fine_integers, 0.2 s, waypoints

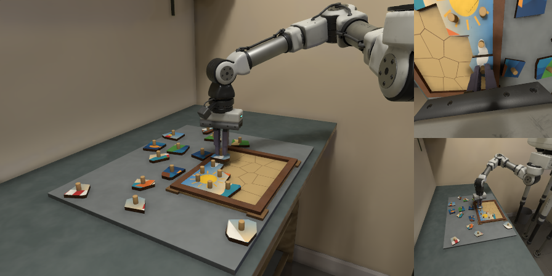R 661 -53 57, 0 0 -100, 99 17 0, 10. Base. Camera 294 650 390, 48 -81 -35, -86 -50 -1
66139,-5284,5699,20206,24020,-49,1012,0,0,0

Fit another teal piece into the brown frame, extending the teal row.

66113,-5379,5521,20196,24022,-45,12,2,2,0
